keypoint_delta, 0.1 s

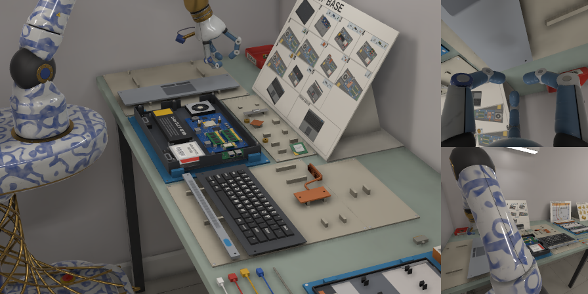R -13 770 2021, 37 93 8, 48 -26 84, 33, tips 0 -25 133, 21 12 132, -21 12 133. Base. Camera 832, -1 46 89, 100 3 0

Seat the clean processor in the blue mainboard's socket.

R514498450480502495487509482i499500500m500500500
